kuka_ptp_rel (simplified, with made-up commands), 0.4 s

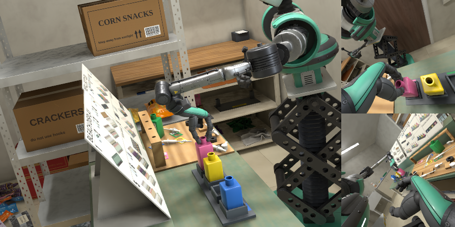R joints -27 12 -2 139 95 -79 15, 197 -5 183, -59 80 -1, 81 59 -1, 51, tips 15 14 124, 24 80 126, 6 80 125, -10 40 66, -21 39 60. L joints 108 72 -112 68 118 -113 -142, 383 500 143, -3 2 -100, 76 65 -1, 16, tips 15 -30 125, 25 -60 126, 6 -63 125, -10 -43 56, -22 -42 51. Torso joints 253. Base. Camera 183 1730 707, 22 -91 -34, -97 -17 -17

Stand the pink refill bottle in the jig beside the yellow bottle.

R: GRIP(51.0)
L: PTP_REL {A1 -2.41, A2 -0.43, A3 -0.10, A4 -0.49, A5 0.04, A6 2.22, A7 -1.04}
L: GRIP(1.3)
